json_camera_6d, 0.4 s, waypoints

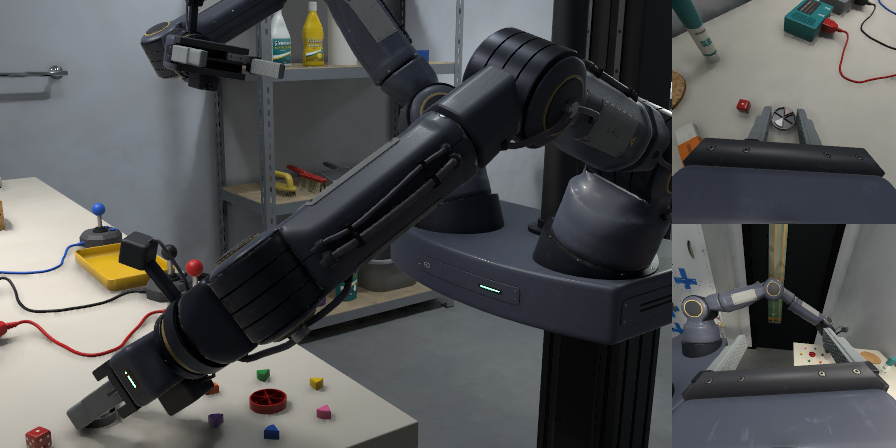R -130 -215 1012, 60 26 -76, -78 -1 -62, 110. L -217 164 692, -73 51 45, 39 -23 89, 35. Camera 1145, -1 -97 -25
{"right": {"position": [-0.130, -0.215, 1.012], "rotation": [0.168, -0.966, -0.198, -0.784, -0.009, -0.620], "gripper": 0.110}, "left": {"position": [-0.217, 0.164, 0.692], "rotation": [-0.561, -0.827, 0.035, 0.394, -0.229, 0.890], "gripper": 0.035}}

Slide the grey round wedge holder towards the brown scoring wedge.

{"right": {"position": [-0.129, -0.215, 1.012], "rotation": [0.169, -0.966, -0.197, -0.784, -0.010, -0.621], "gripper": 0.110}, "left": {"position": [-0.189, 0.160, 0.706], "rotation": [-0.561, -0.827, 0.034, 0.394, -0.230, 0.890], "gripper": 0.033}}
